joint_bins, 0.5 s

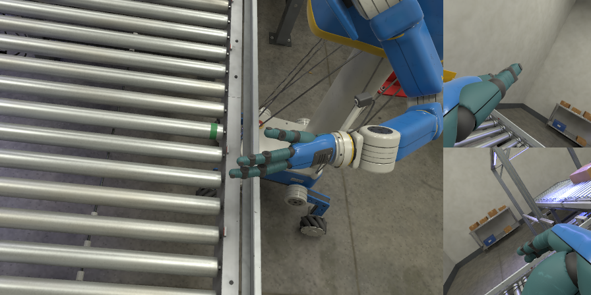R joints 124 51 -125 144 0 -73 -143, 494 21 439, 44 86 -24, 89 -45 2, 96, tips 15 -12 123, 21 106 124, 4 106 125. L joints -50 11 66 131 111 -37 19, 227 548 381, 92 -31 -23, -36 -90 -25, 33, tips 64 -99 77, 26 -143 98, 4 -151 104. Torso joints 660. Camera 295 949 942, -3 -53 -85, -97 -20 16

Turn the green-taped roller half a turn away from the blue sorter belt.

128 128 128 128 128 128 128 255 128 128 128 128 128 128 128 128 128 128 128 128 128 128 128 128 0 102 169 135 120 203 149 130 214 108 128
